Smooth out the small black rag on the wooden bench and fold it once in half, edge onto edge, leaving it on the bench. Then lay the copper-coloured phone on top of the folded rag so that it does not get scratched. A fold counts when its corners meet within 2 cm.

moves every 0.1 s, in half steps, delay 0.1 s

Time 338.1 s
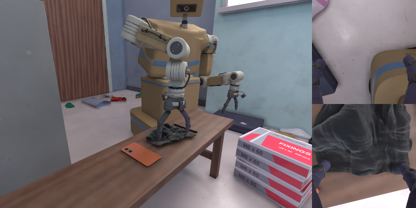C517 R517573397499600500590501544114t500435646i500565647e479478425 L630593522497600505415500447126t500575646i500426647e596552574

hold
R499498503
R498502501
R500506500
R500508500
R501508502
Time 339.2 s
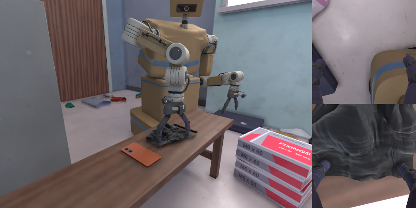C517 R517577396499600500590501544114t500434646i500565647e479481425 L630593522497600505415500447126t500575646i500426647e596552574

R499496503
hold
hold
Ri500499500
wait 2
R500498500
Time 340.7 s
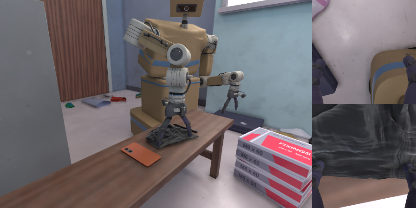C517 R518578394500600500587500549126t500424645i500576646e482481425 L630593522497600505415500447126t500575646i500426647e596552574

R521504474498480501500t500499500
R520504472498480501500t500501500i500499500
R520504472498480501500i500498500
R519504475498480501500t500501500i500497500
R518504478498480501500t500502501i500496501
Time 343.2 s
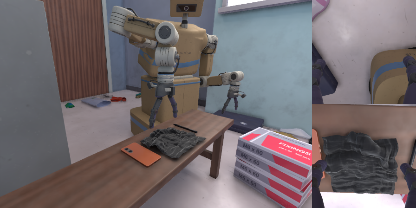C517 R507562401499600500568500573123t500430647i500570647e466471427 L630593522497600505415500447126t500575646i500426647e596551574

R481552503
R486544503499500498500t500499498i500502497
R490534503t500501500i500498500
R495522503t500512502i500481502
R497516504t500501500i500501500
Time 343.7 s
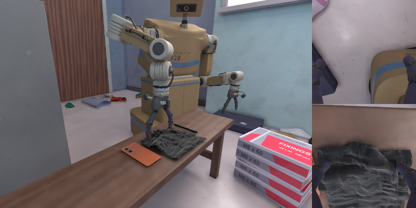C517 R504574401500600500568500573112t500435646i500564647e464477427 L630593522497600505415500447126t500575646i500426647e596551574

R499514503i500504499
R499512503
R500506500i500504499
hold
hold
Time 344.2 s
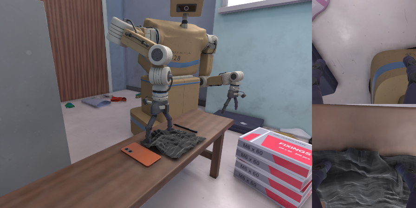C517 R503577401500600500568500573110t500436646i500563647e464480427 L630593522497600505415500447126t500575646i500426647e596551574

Ri500501500
Rt500495500i500506500
R499504507t500491500i500513499
R496506511t500491500i500513499
R495506516t500490499i500510499
R492506520t500494499i500507499
R491506522503498501500t500496499
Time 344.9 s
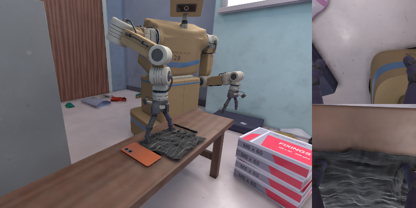C517 R503578402500600499568501573126t500428647i500573647e464480427 L630593522497600505415500447126t500575646i500426647e596551574

R491506522i500504498
R492504524t500500499i500502498
R490504525i500502498
R492504524i500501498
R493504521i500500499e496500500
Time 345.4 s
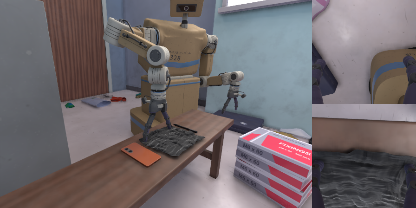C517 R502578407500600500568500574126t500424645i500578646e460480428 L630593522497600505415500447126t500575646i500426647e596551574

R494504519500498500500i500499500e498496501
R495500516e500496500
R495484512t500502502i500498501e498492501
R498464505t500502502e494488501
R502438499t500502501i500498501e495472503
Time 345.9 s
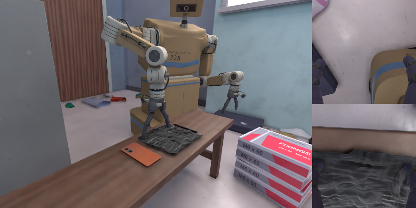C517 R500577411500600500567500574126t500424645i500576645e458478428 L630593522497600505415500447126t500575646i500426647e596551574

R507426496i500498501e499466503
R515424486
R521438479
R521448476
R520460481e530470494
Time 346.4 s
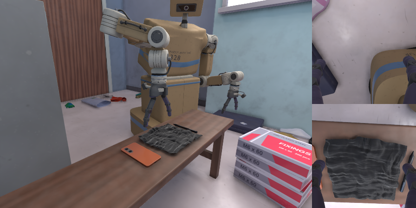C517 R503562408501600500567500574126t500426646i500574646e458471429 L630593522497600505415500447126t500575646i500426647e596551574

R511478490e522476496
R504490496
hold
hold
hold
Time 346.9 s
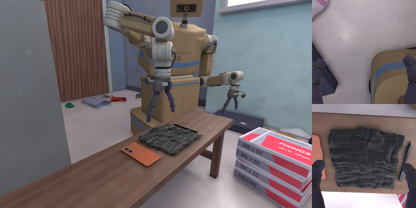C517 R505557405500600500567500574126t500426646i500574647e462466428 L630593522497600505415500447126t500575646i500426647e596552574

hold
R508504498500484500500t500505500i500495500
R514512493500470500500
R520516490500462500500t500504500i500495500
R520514490500462500500t500503500i500496500
R518514491500462500500t500501500i500499500
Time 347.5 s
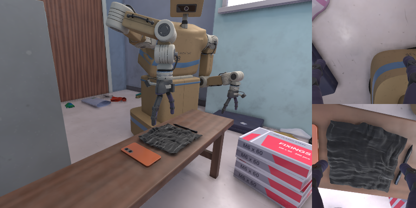C517 R508559403500600500553500585121t500431646i500569647e465467428 L630593522497600505415500447126t500575646i500426647e596552574

R518514491498462501500t500506502i500489503
R518516491498462501500t500502500i500499500
R519518493500462500500t500506501i500490502
R514528493500464500500t500499498i500504498
R511538495499464498500t500503501i500494501
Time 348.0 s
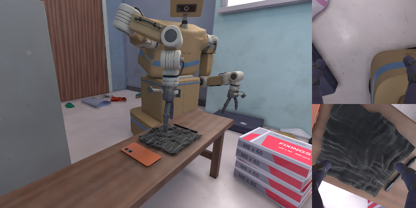C517 R513565401500600501519499598106t500437647i500560648e473470426 L630593522497600505415500447126t500575646i500426647e596552574

R505544497499470498500t500497499i500505498
R502542499497478499500
R501532502498488501500
R501522502
R501516502
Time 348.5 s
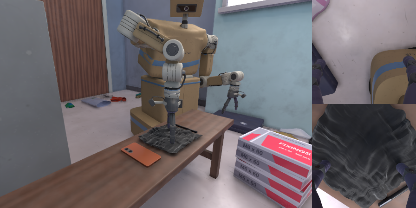C517 R514575400500600500499500600113t500434646i500564647e477475425 L630593522497600505415500447126t500575646i500426647e596552574

R499514503i500501500
hold
hold
hold
R498504501t500490500i500510500
R498506501t500489500i500511500
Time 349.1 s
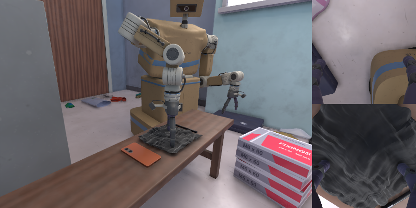C517 R514578400500600500499500600115t500434646i500565646e477477425 L630593522497600505415500447126t500575646i500426647e596552574

R498506501t500490499i500510499
R498506501t500494498i500506499
R498506501500498500500
R498506501
Ri500504498
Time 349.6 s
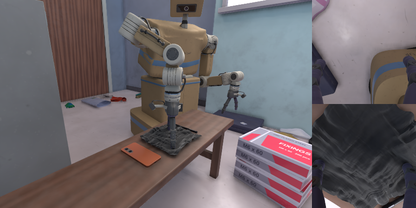C517 R514578399500600500498500600126t500425646i500575647e477477425 L630593522497600505415500447126t500575646i500426647e596552574

R496504502t500499499
R496504502t500500499i500502498
R496500502t500501500i500501499
R496482502t500501500i500500499
R496460502t500502501i500499500
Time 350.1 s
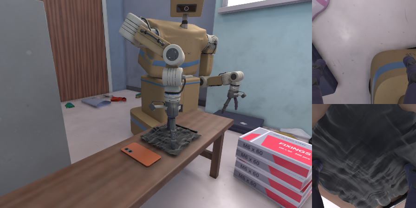C517 R514577399500600500498500600126t500423645i500577646e477477425 L630593522497600505415500447126t500575646i500426647e596552574

R493434499t500502501i500499500
R484424499t500502501i500498501
R468424494i500498501
R455438491
R455454491
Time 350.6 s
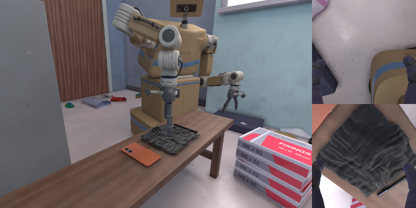C517 R508561397500600500498500600126t500425646i500575646e469467427 L630593522497600505415500447126t500575646i500426647e596552574

R463466494
R478480496
hold
hold
hold
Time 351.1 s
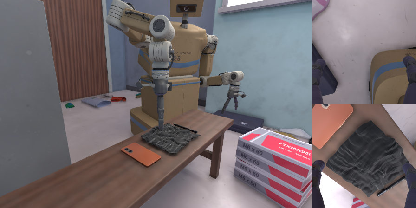C517 R503557396500600500498500600126t500425646i500574647e465465428 L630593522497600505415500447126t500575646i500426647e596552574

R516502514500488500500t500506500i500494500
R530508525500476500500t500510502i500494502
R541510533500468500500t500511503i500483504
R542512535500464500500t500503499i500496499
R545512536500464500500i500500498
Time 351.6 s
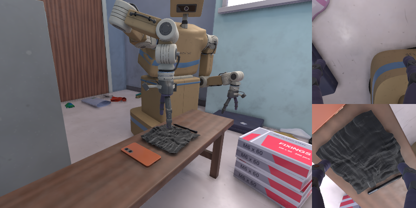C517 R509559401500600500481500598111t500436648i500563649e467466427 L630593522497600505415500447126t500575646i500426647e596552574

R542512535500464500500t500499498i500503497
R542512535500466500500t500502500i500499499
R542514535500464500500t500506502i500489502
R541514533500464500500t500517502i500474502
R537518529500464500500t500504500i500494501
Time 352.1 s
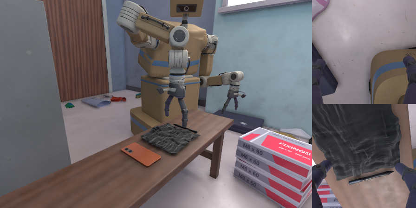C517 R520563409499600500451500587103t500439647i500558648e475467426 L630593522497600505415500447126t500575646i500426647e596552574

R527532522500466500500t500495498i500508498
R516542514499468498500
R506542508499474498500i500509498
R502534504500482500500
R500526500500490500500
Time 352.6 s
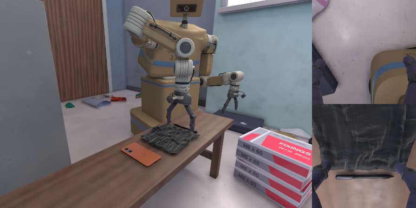C517 R525573414500600500429500571106t500438646i500561647e482471426 L630593522497600505415500447126t500575646i500426647e596552574

R500520500
R498516501
R499512503
R499506503
hold
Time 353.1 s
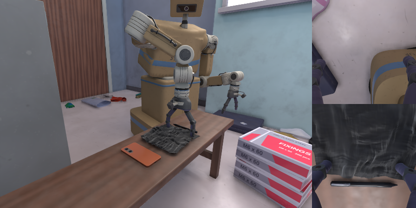C517 R525578413500600500427500569108t500437646i500562646e483475425 L630593522497600505415500447126t500575646i500426647e596552574

hold
R500504500t500489500i500511500
R501506502t500486500i500515500
Rt500487499i500515499
R499506503t500494499i500509498
R501506502t500498499
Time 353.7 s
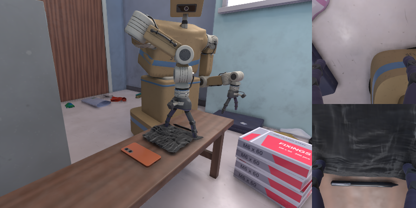C517 R526578413500600499427501569126t500426647i500575647e483475425 L630593522497600505415500447126t500575646i500426647e596552574

R502506504t500499500i500505498
R503506505t500499500
R503506505503498501500t500499500i500503499
Rt500499499i500502499
R501506506
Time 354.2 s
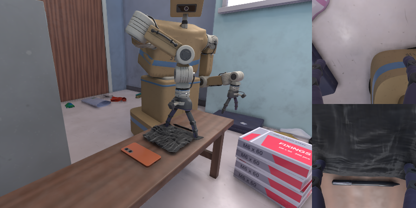C517 R526578413500600499427501568126t500426647i500577646e484475425 L630593522497600505415500447126t500575646i500426647e596552574

R501506506i500501499
R501502506i500500499
R500482504i500500499e507486501
R498458501i500500499
R485434487i500499500
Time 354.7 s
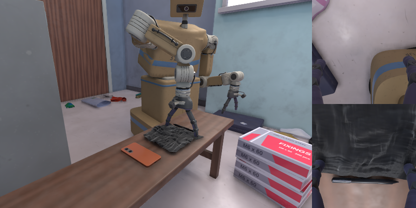C517 R527576414500600500427500568126t500425646i500576646e484474425 L630593522497600505415500447126t500575646i500426647e596552574

R469428473i500498501
R450446453
R437470440e459498503
R429482433
R433486437
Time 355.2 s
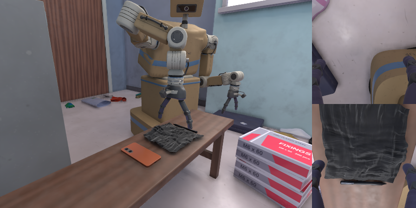C517 R516564403500600501427500568126t500425646i500574646e475467426 L630593522497600505415500447126t500575646i500426647e596552574

R446488449
R458490461e487514502
R479494481
R491496496498500501500
R498496501
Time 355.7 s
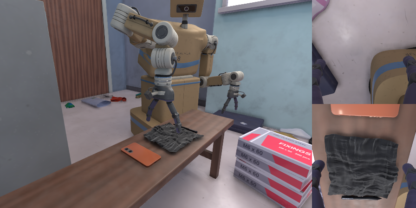C517 R505562393500600501427500568126t500425646i500574647e469469427 L630593522497600505415500447126t500575646i500426647e596552574

hold
hold
hold
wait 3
R500516500500502500500t500506500i500489500
R497534495500506500500
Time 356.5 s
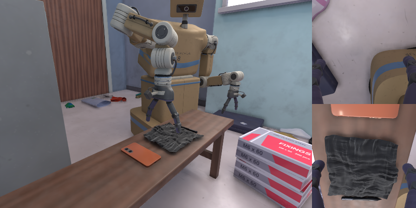C517 R505563393500600500427500568126t500427646i500571647e469469426 L630593522497600505415500447126t500575646i500426647e596552574

R496548491500508500500t500505500i500496499
R496546491500508500500t500504500i500498499
R496538493498506501500
R498526496497504499500t500503500
R499518498t500503501i500494501
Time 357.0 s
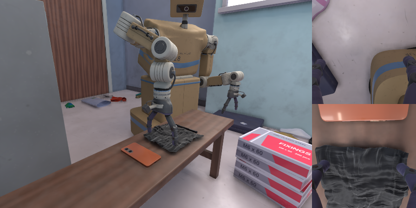C517 R504574391499600500431499572113t500434646i500563646e472476426 L630593522497600505415500447126t500575646i500426647e596552574

R498516501500502500500t500501500i500501500
R500514500
R501512502i500503500
Ri500501500
R499502503
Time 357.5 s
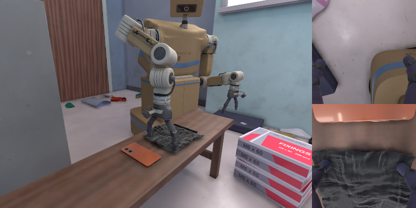C517 R504578390500600500432500573112t500436646i500564646e473479425 L630593522497600505415500447126t500575646i500426647e596552574

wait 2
R496504500t500492501i500511500
R494506496500498500500t500491501i500513500
R490506494500496500500t500490500i500512499
R489506492500496500500t500492498i500506499
R487508491500496500500t500493497
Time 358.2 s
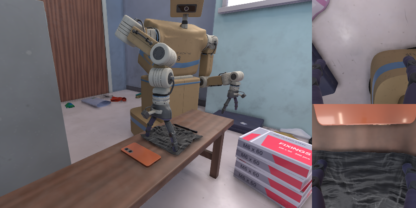C517 R503577389500600500430500572126t500428648i500574647e473479425 L630593522497600505415500447126t500575646i500426647e596552574

R486508489498496501500e504518500
R484508490498496501500t500494497
R485508492500496500500
R487506493i500501499
R490502494i500499500
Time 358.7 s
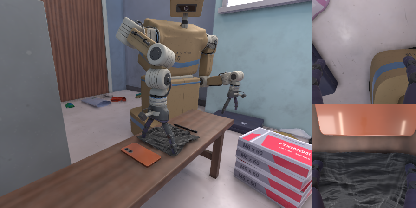C517 R501578386500600500428500570126t500423645i500578646e474480425 L630593522497600505415500447126t500575646i500426647e596551574

R492486497498498501500t500499500i500498500
R496466500t500501500
R499444503t500502501i500498501
R504430507t500503501i500498501
R512428514
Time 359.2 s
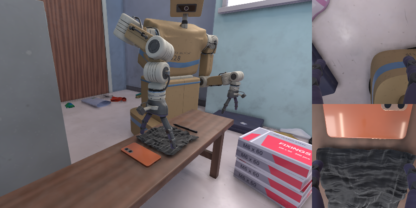C517 R500569386500600500427500569126t500424645i500576646e471475426 L630593522497600505415500447126t500575646i500426647e596551574

R520436521
R519452524i500499500
R517464521
R511480513e508486503
hold
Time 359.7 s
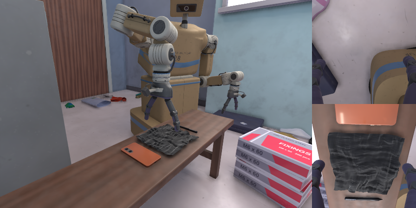C517 R504558390500600499427500569126t500425646i500574647e469469427 L630593522497600505415500447126t500575646i500426647e596551574

R499496503
hold
hold
hold
R498500501500514500500t500512500i500488500
R496504500500530500500
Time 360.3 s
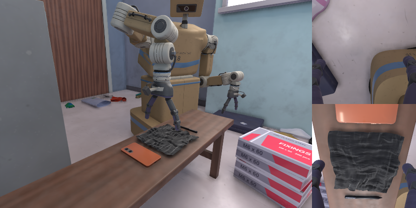C517 R504558390500600500428500569126t500426646i500573647e469468427 L630593522497600505415500447126t500575646i500426647e596552574

R495506498500538500500t500511500i500489500
R495504498500538500500t500507500i500490500
R495504498500538500500t500506500i500489500
R493504499499538498500t500505500i500489500
R495504498499538498500t500506500i500489500
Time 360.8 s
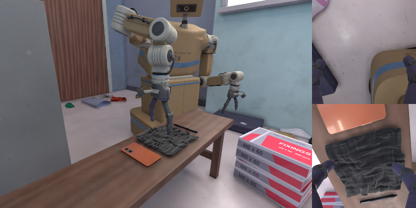C517 R503560389500600500454500589094t500443646i500554647e469470426 L630593522497600505415500447126t500575646i500426647e596552574

R495504498500536500500t500507500i500489500
R495506498500538500500t500508500i500489500
R493506499500538500500t500508500i500489500
R493504499500538500500t500508500i500488500
R495504498500536500500t500508500i500488500
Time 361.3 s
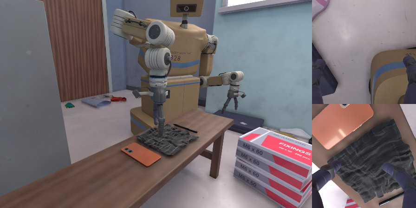C517 R501562388501600500487500599067t500454646i500538647e468473426 L630593522497600505415500447126t500575646i500426647e596552574

R496504500500536500500t500507500i500489500
R497504499500538500500t500511500i500494500
R496506500500538500500t500512500i500496500
R496508500500538500500t500512500
R496508500500536500500t500505498i500490497
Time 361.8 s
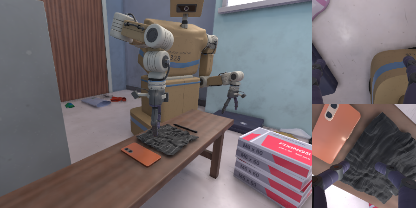C517 R500565388501600500519500598040t500469646i500526647e468476426 L630593522497600505415500447126t500575646i500426647e596552574

R496510500500538500500t500504500i500499500
R497514499500538500500i500501500
R497516499500536500500
R500518500500536500500
R501518502498538501500
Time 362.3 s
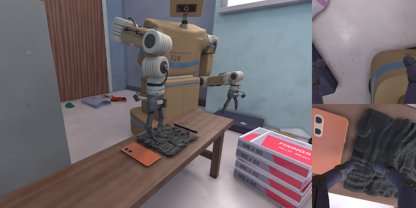C517 R499569387501600500551499586032t500475646i500524646e468479426 L630593522497600505415500447126t500575646i500426647e596552574

R499520503498538501500
R499518503500534500500
R499510503500522500500
hold
hold
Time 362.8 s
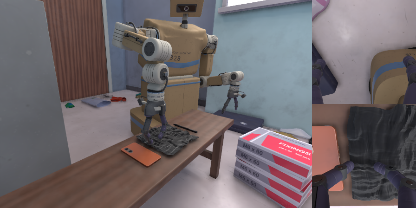C517 R499574387500600500572500570032t500475646i500524647e469483426 L630593522497600505415500447126t500575646i500426647e596552574

hold
hold
hold
R500494500
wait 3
R495502498
R487508493
